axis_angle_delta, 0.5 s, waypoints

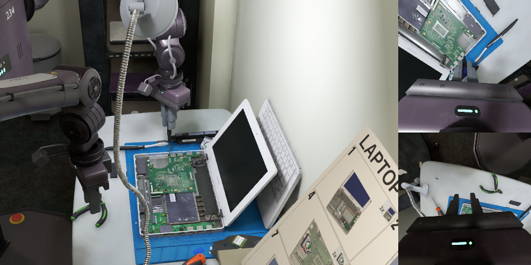R 365 -161 150, 0 0 -100, -64 77 0, 26. L 439 197 122, 1 0 -100, -84 54 -1, 11. Base. Camera 718 -893 916, -14 79 -59, 98 21 4

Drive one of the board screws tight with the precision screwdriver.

right position: 0.0 0.0 0.0
left position: 0.0 0.0 -0.9; rotation: 0.02 0.02 -1.00 6.8; gripper: 0.0
base: 0.0 0.0 0.0
